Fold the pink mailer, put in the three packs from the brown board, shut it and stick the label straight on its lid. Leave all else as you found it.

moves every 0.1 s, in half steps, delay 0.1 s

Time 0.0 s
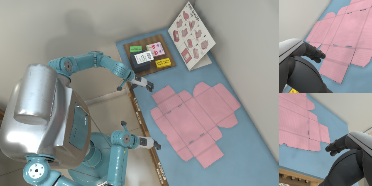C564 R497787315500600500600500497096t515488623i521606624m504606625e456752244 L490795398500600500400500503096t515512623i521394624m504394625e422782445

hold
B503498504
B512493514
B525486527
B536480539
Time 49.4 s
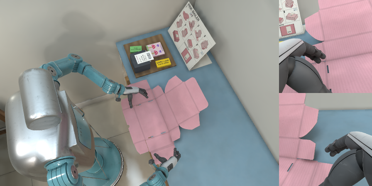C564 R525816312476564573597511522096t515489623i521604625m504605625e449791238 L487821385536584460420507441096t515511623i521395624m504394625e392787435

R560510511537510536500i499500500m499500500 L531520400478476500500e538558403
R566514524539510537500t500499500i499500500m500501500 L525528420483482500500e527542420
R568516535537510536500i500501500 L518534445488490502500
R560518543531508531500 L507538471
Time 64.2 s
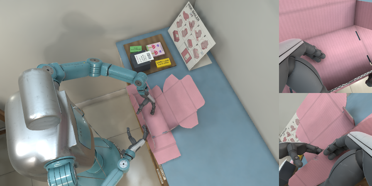C564 R478820346481505598597517518078t515500625i521593626m505594625e419800240 L496824373469560426427435479096t515512623i521395624m505393625e423776426

R430532464m499503500
R467534442m499500500 Lm492487497
R505528416m499498501
R528524401497496501500e496484466 Lm491488497
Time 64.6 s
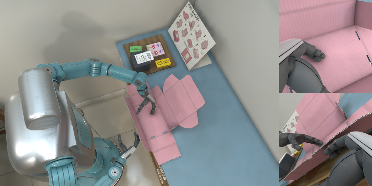C564 R470826334481505598597517518079t515500625i521593626m504595625e403798240 L496824373469560426427435479096t515512623i521395624m505392625e423776426

R536524403491492501500m500498500e525480454
R544522416481480499500e565472438 Lm491488498
R545518434475470499500
R533512461480478501500
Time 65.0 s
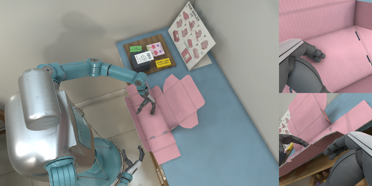C564 R478831315468517593594519529078t515500625i521593626m504593625e414793228 L496824373469560426427435479096t515512623i521395624m504393625e423776426

R513504488491492501500 Lm491488498
R502500501
hold
Lm492489497
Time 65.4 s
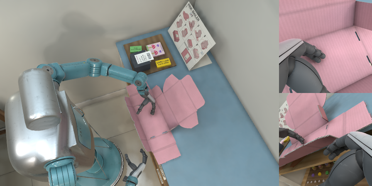C564 R479831314464520591593521532078t515500625i521593626m504593625e418792226 L496824373469560426427435479096t515512623i521395624m504393625e423776426

hold
hold
R499500502
hold
Lm492489498
hold
hold
Lm492490498
hold
hold
hold
hold
hold
hold
hold
Lm492491498
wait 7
R532496502500496500500
R561490505500492500500
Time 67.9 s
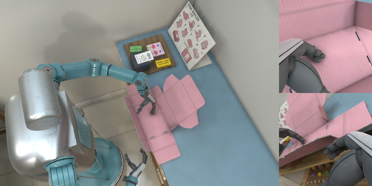C564 R479831314464520591592521532078t515500625i521593626m504593625e420792227 L496824373469560426427436479096t515512623i521395624m504393625e423776426

R569484510500492500500
R561478520 Lm492492499
R547470538498498499500
R536464557
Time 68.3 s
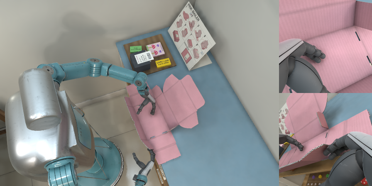C564 R493827317460520589591521536077t515500625i521592626m504593625e432793230 L496824373469560426427435479096t515512623i521395624m504393625e423776426

R519470572500500500500
R503482579i501502499
R481496574e517508522
R463504565
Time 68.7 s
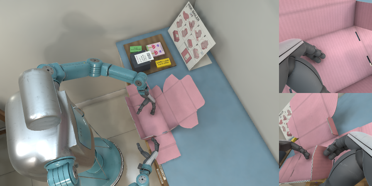C564 R496822332460520589591521536078t515500625i521593625m504593625e439794236 L496824373469560426427435479096t515512623i521395624m504394625e423776426

R451514547i500501500
R453516531i500500501
R483506510
R520494488
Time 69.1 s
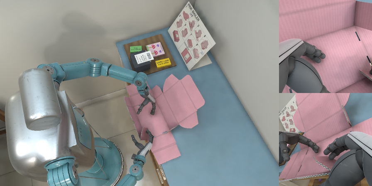C564 R486824341460520589591520536079t515500625i521594625m504594625e436795237 L496824373469560426427436479096t515512623i521395624m504394625e423776426

R548490461i500499500m500500501
R554486440t500499500i500501500m500501501
R539462440
R517440451t500497500i500503500m500503500
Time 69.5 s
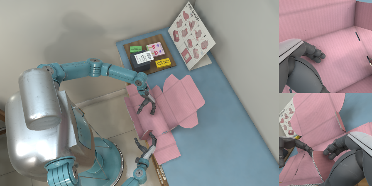C564 R495821331460520589591521536079t515500625i521594626m504594626e439792233 L496824373469560426427436479096t515512623i521395624m504394625e423776426

R504438467498500499500
R504450478494498498500t500497500i500502500
R515472484481496493500
R524492488468494488500i500501500m500501500
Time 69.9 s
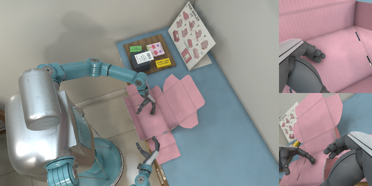C564 R497809325460524588591521536085t515497624i521597626m504597626e443783224 L496824373469560426427436479096t515512623i521395624m504394625e423776426

R531500493458492481500
R535504494452490479500t500499500i500501500m500502500
R538504496451490478500
R540506496451490478500t500499500i500501500
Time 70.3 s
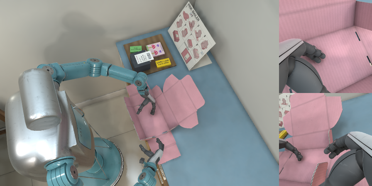C564 R503811322460555573591519536087t515496624i521598626m504598626e455775224 L496824373469560426427436479096t515512623i521395624m504394625e423776426

R542508497449490476500 Lm493491498
R546510499449490476500t500499500i500501500m500501500
R553512497451490476500
R557514497451490478500t500498500i500501500m500502500
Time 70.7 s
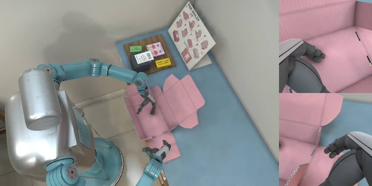C564 R513814320468584544592517536090t515494624i522599626m504599626e465773232 L496824373469560426427435479096t515512623i521395624m504393625e423776426

R559518498451490478500t500499500
R563522499451490476500t500499500i500501500 Lm493492499
R565530498455492478500
R561538498462494483500
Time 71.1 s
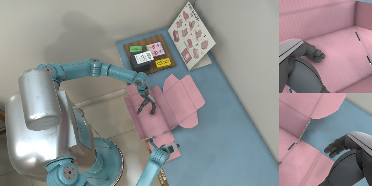C564 R526818318481598510592515537093t515493624i522600626m504601626e474772245 L496824373469560426427435479096t515512623i521395624m504394625e423776426

R546552503477496489500
R530560505
R512556503
R500542500500500500500
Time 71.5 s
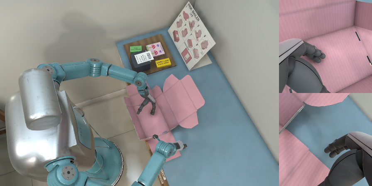C564 R535829318487599495592514537093t515493624i522601626m504601626e476774253 L496824373469560426427435479096t515512623i521395624m504394625e423776426

R496524500
hold
Lm492492499
hold
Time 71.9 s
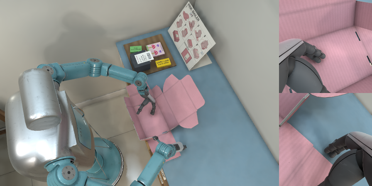C564 R535833318487599495592514537093t515493624i522601626m504601626e475775253 L496824373469560426427435479096t515512623i521395624m504394625e423776426

Rm500501500
hold
Rm500501499
hold
R502502501
hold
hold
hold
Rm501501501
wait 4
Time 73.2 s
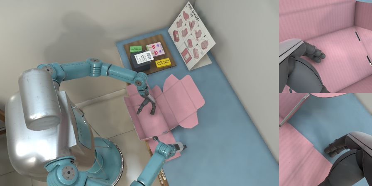C564 R535833318487599495592514537093t515493624i522601626m505601626e475775253 L496824373469560426427436479096t515512623i521395624m504394625e423776426

hold
R496504499
R491508496
R483508493m500499500
R476508490e493498480
R470506488m499496500
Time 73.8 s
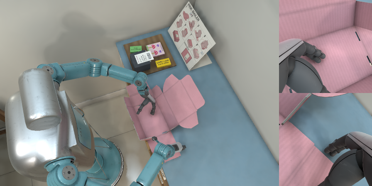C564 R533833317488599495592513537095t515493624i522601626m505605625e474775250 L496824373469560426427436479096t515512623i521395624m504394625e423776426

R467506487m499495501
R476506490 Lm493491499
Rm500496501
R504502501i500498501 Lm494487498
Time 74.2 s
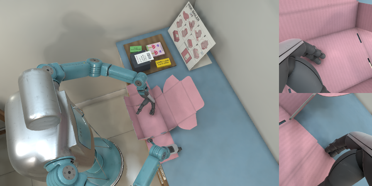C564 R528833315488599496592513537095t515493624i521603625m504602625e472776247 L496824373468559426427435479096t515512623i521395624m503397626e423776426

R507492503 Lm495486498
R503464503i500498500
R496440505 Lm495485497
R497454503i500500499m500502500 Lm496484497
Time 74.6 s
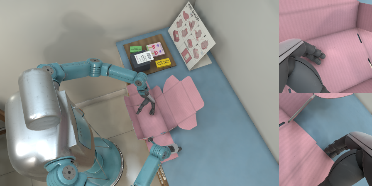C564 R528828316487599495592514537092t515493624i521600626m504599626e473773246 L496824373468559426427435479096t515512623i521395624m503397626e423776426

Ri500502500 Lm496483496
R502500501
Lm496482496
hold
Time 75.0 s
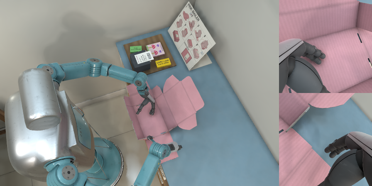C564 R527824316487599495592514537094t515493624i521602625m504601626e474773246 L496824373468559426428435479096t515512623i521395624m503397626e423776426

Lm496481496
hold
Lm496480495
hold
Lm496479495
hold
Lm496478494
hold
Lm496477494
hold
hold
Lm496476493
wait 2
Lm497475493
R496490505504498501500t500498500i500501500m500502500
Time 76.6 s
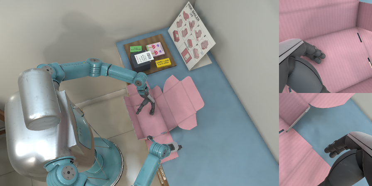C564 R527824316487599495592514537093t515493624i521601626m504601626e474773246 L495824373468559426428434479096t515512623i521395624m504396626e423776426

R475454514516494508500 Lm497475492
R454430525528490515500i500502499m500502499
R434442532530488516500 Lm496474492
R419466537528490515500t500499500m500501500
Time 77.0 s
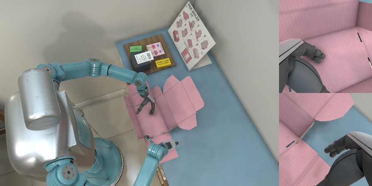C564 R518813321479597510588514545095t515491624i521600626m504603625e472771241 L495824373468559426428434478096t515512623i521395624m504395625e423776426

R404482542528490515500e477508471 Lm496474492
R399486544526490515500t500498499i500505498m500502500
R404492548526490515500t500499500
R418502556528490515500t500498500i500506498m500502500 Lm496473492
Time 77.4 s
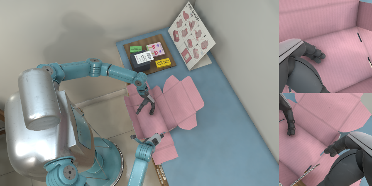C564 R496809331468591527583513554096t515489623i521600626m504605625e467774237 L495824373468559426428434479096t515512623i521395624m504395625e423776426

R437524572533486520500t500499500
R458546578533486520500
R478570562523492513500
R491580539
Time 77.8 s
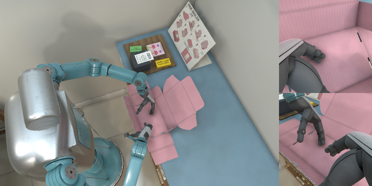C564 R485817346455579541577511563096t515488623i521602625m504606625e462783242 L495824373468559426428434479096t515512623i521395624m504395625e423776426

R501566524501500503500 Lm495473491
R519544518498500506500
R544520520491500512500
R558504523484500518500
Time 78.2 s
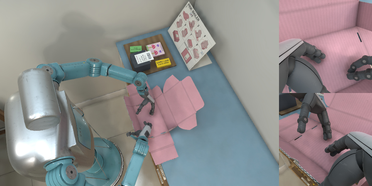C564 R488827351451578540576516563096t515488623i521602625m504606625e463786250 L495824373468559426428434478096t515512623i521395624m504395625e423776426

R552500521481500521500
R539506515481500521500 Lm496473491
R524512510488500515500t498505502
R511516504492500510500t498507502 L499514502
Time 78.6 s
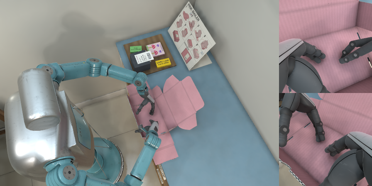C564 R495827354440574531572533560096t517482621i521602625m504606625e471782261 L495824373468559426428434479096t515512623i521395624m504394625e423776426

R500522500t497509503 L505502504
R494524498t496510503 L507486509t500499501i500501501m496476492
R495522496t495512504 L502464522499500504500m496479493
Rt494515505 L492456536497492501500m497489496
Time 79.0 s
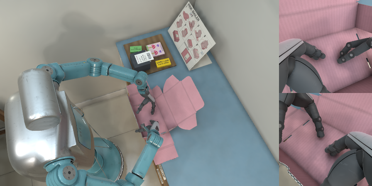C564 R495828353439573530572535560096t519480620i521602625m505605625e471782261 L495820375467559426429433479096t515511623i521395624m501373619e424774427

R494520498498500499500t493516505m499501500 L478466549494476493500m501509503
Rt493517505m498502500 L469484557493460486500m503521506
Rt493517505 L466494560491452484500m503521506e398512563
Rt494517504m497503500 L467498562490450483500m502514503
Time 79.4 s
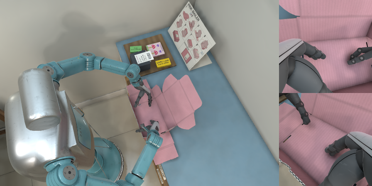C564 R495828354440574531573534560096t516484622i521603625m506605625e471782261 L490815386492557418431438463096t515511623i521396625m503389624e407775439

Rt494517504 L473500569491454486500
Rm496504501 L482502579492462488500m501502501
Rt495514503 L502512593494478493500
Rt495514503 L523522599t500502499i500499499m500499500
